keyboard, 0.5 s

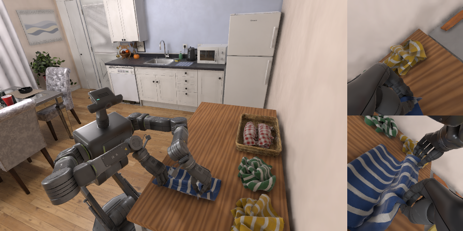R -112 703 655, 0 100 0, 92 0 -39, 1, tips 16 53 121, 20 70 125, 3 69 126, -13 64 122, -28 66 109. L 82 702 570, 2 100 -1, -92 2 39, 1, tips 14 -28 124, 21 -44 123, 5 -43 123, -12 -46 122, -28 -49 109. Base. Camera 1674, -3 48 88, 100 6 0

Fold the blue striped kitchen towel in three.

R> d18 f3 w45 x1 L> d21 f3 w45 x1
